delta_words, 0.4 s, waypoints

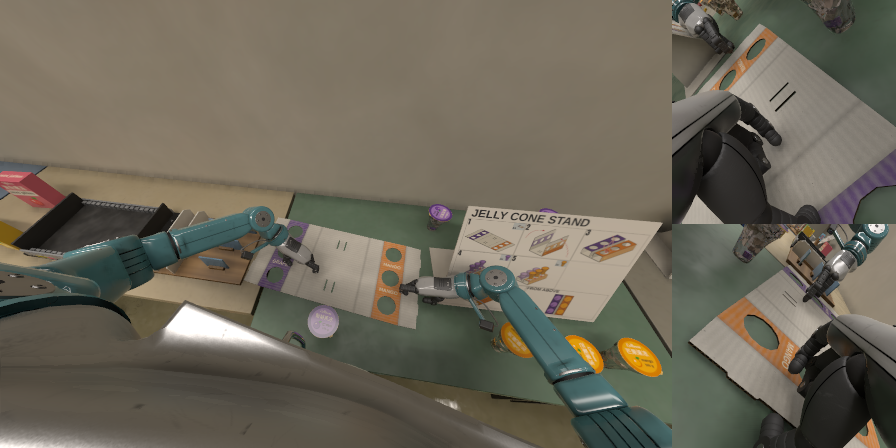R 229 658 220, -22 97 6, -94 -23 27, 28, tips 16 17 107, 16 77 107, 6 44 74. L -109 655 315, 0 100 1, -96 -1 29, 45, tips 15 -7 118, 15 -90 119, 6 -43 74. Base. Head 19 53. Camera 666, 0 80 60, 100 0 0

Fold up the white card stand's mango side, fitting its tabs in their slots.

R left 3 down 6 away 2 tipnear 1 tipright 4 close 1t500500500i500500500m500500500 L down 11 near 3 tipleft 1 open 1t501502501i500500501m500500500 B500500500
